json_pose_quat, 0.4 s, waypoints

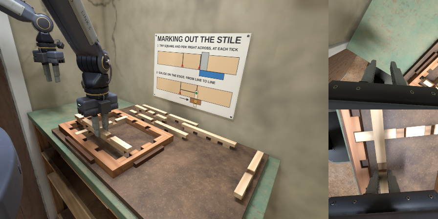R 388 -97 66, 0 -1 -100, 100 0 0, 18. L 391 299 175, 0 0 -100, 51 -86 0, 32. Base. Camera 148 -560 341, 72 60 -36, 65 -76 5
{"right": {"position": [0.388, -0.097, 0.066], "rotation": [0.003, 0.706, 0.708, -0.001], "gripper": 0.018}, "left": {"position": [0.391, 0.299, 0.175], "rotation": [0.001, -0.964, -0.264, -0.001], "gripper": 0.032}, "base": [0.000, 0.000, 0.000]}

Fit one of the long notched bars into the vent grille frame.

{"right": {"position": [0.387, -0.097, 0.050], "rotation": [0.005, 0.706, 0.708, -0.002], "gripper": 0.000}}
